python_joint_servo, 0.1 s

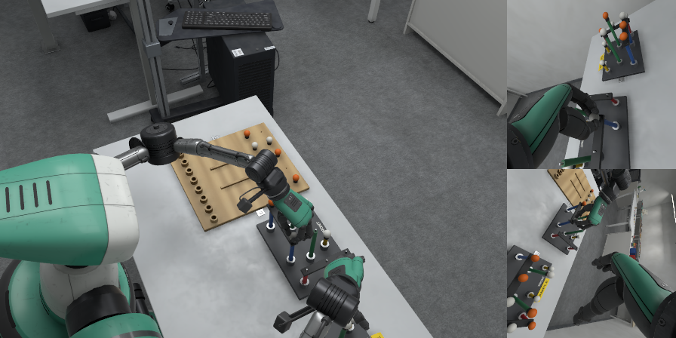R joints -2 114 39 103 121 -63 -57, 537 -309 329, 46 -27 -84, 31 94 -13, 96, tips 15 -12 123, 21 106 124, 4 106 125, -13 107 122, -28 104 102. L joints 91 24 -65 92 76 -71 2, 562 -49 155, 2 -1 -100, -50 87 -2, 8, tips 14 -34 123, 23 -55 124, 6 -60 125, -10 -42 56, -22 -42 51. Torso joints 152. Base. Camera 180 -571 1211, 29 56 -78, 89 -45 1
right.servo_j([-0.029, 1.987, 0.683, 1.795, 2.113, -1.106, -0.994])
right.gripper.move(0.096)
right.move_thumb(0.015, -0.012, 0.123)
right.move_index(0.021, 0.106, 0.124)
right.move_middle(0.004, 0.106, 0.125)
right.move_ring(-0.013, 0.107, 0.122)
right.move_little(-0.028, 0.104, 0.102)
left.servo_j([1.586, 0.420, -1.136, 1.599, 1.318, -1.244, 0.041])
left.gripper.move(0.008)
left.move_thumb(0.014, -0.034, 0.123)
left.move_index(0.023, -0.055, 0.124)
left.move_middle(0.006, -0.060, 0.125)
left.move_ring(-0.010, -0.042, 0.056)
left.move_little(-0.022, -0.042, 0.051)
torso.move(0.152)
base.move(0.000, 0.000, 0.000)

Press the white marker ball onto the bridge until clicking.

right.servo_j([-0.033, 1.993, 0.686, 1.786, 2.119, -1.107, -0.998])
left.servo_j([1.592, 0.405, -1.140, 1.574, 1.324, -1.260, 0.035])
left.gripper.move(0.000)
left.move_thumb(0.015, -0.040, 0.121)
left.move_index(0.023, -0.052, 0.123)
left.move_middle(0.006, -0.056, 0.123)
left.move_ring(-0.011, -0.042, 0.056)
left.move_little(-0.021, -0.041, 0.051)
torso.move(0.151)
